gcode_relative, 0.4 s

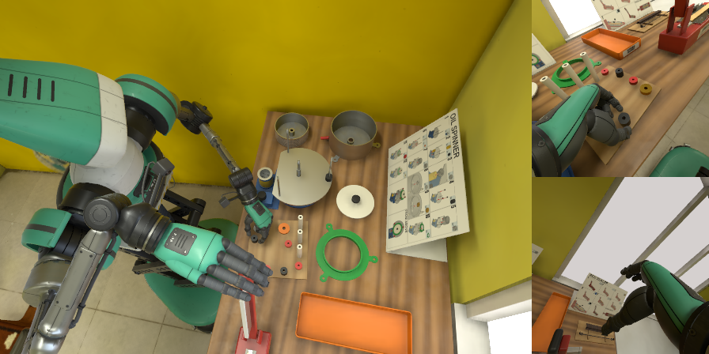R 452 -219 571, 49 -9 -87, 85 -15 50, 96, tips 15 -12 123, 21 106 124, 4 106 125, -13 107 122, -28 104 102. L 364 16 31, -17 -38 -91, -92 40 0, 19, tips 15 -23 124, 15 -71 125, 6 -44 74, -10 -40 66, -21 -39 60. Base. Camera 574 -343 1129, -18 47 -86, 97 21 -8

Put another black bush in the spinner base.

T2 G91 G1 X0.2 Y-0.4 Z-1.6 A0.0 B0.0 C0.0 S13.1
T2 M100 (thumb) -0.1 -5.1 0.0
T2 M100 (index) 0.1 3.6 0.1
